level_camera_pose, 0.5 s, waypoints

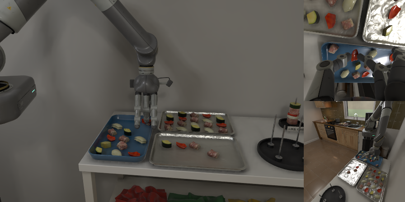R -24 419 945, 0 100 -10, -2 -10 -99, 15, tips 0 -20 175, 30 111 168, 0 18 178, -30 114 166. Base. Camera 491, 0 35 94, 100 1 0
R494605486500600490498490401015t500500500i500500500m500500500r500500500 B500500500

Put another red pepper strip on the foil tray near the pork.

R515604478508600494581490443000t500502500m500496498r500502499
